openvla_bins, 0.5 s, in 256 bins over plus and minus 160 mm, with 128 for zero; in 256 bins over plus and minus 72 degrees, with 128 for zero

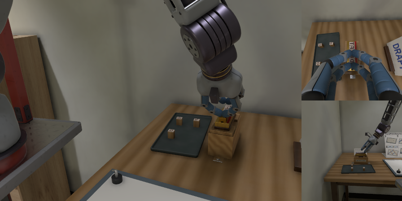R 183 14 624, 33 50 80, 89 11 -44, 0, tips 18 -6 147, 18 7 147, -18 4 146, -18 -8 147. Base. Camera 1148, -6 -93 -35

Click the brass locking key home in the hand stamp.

128 128 128 128 128 128 1 128 127 128 128 129 128 128 128 128 128 127 128 128 128 128
